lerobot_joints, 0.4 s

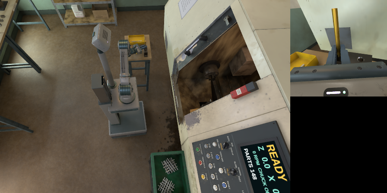R joints -85 53 -1 104 -115 74 -16, 319 581 75, 92 39 -7, 38 -92 -8, 9. Torso joints 510. Base. Camera 127 -704 1545, 7 41 -91, 99 -13 1
{"j1.pos": -84.6, "j2.pos": 52.8, "j3.pos": -1.1, "j4.pos": 104.4, "j5.pos": -115.4, "j6.pos": 74.5, "j7.pos": -15.7, "grip.pos": 9, "t1.pos": 510.2, "forward.pos": 0.0, "left.pos": 0.0, "turn_left.pos": 0.0}

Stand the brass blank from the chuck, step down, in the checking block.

{"j1.pos": -85.3, "j2.pos": 53.9, "j3.pos": -1.4, "j4.pos": 102.3, "j5.pos": -113.2, "j6.pos": 73.9, "j7.pos": -22.5, "grip.pos": 0, "t1.pos": 510.1, "forward.pos": 0.0, "left.pos": 0.0, "turn_left.pos": -0.1}
